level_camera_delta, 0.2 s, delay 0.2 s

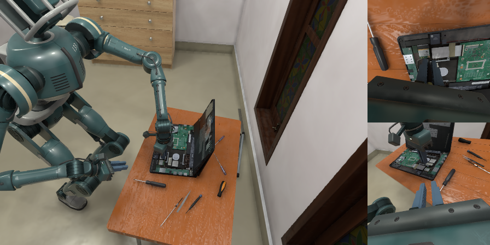R -217 936 646, 76 48 45, 51 0 -86, 14. L -48 1010 764, 1 100 0, 42 0 91, 9. Base. Camera 1069, 4 71 70, 100 -5 0

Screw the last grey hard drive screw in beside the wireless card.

R500500500 L499505500501537500491 B500500500
